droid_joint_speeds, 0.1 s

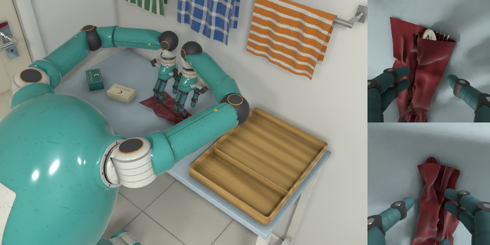R joints 118 46 -71 89 -84 96 70, 530 -48 52, -7 0 -100, -100 1 7, 48, tips 0 -33 145, 12 32 147, -12 33 147. L joints 115 47 -68 90 -88 96 68, 541 61 49, -4 0 -100, 100 -1 -4, 57, tips 0 37 145, 12 -37 146, -12 -37 147. Torso joints 308. Base. Camera -294 -730 966, 56 47 -68, 65 -76 1

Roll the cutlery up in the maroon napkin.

[-0.09, -0.06, -0.02, -0.10, 0.05, -0.02, -0.07, 0.70, 0.000, 0.054, -0.010, 0.000, -0.038, -0.010, 0.000, -0.038, -0.010, -0.07, 0.00, -0.03, 0.05, -0.06, -0.06, 0.02, 0.55, 0.000, 0.017, -0.002, 0.000, 0.000, 0.000, 0.000, 0.000, 0.000, 0.000, 0.000, 0.000, 0.00]
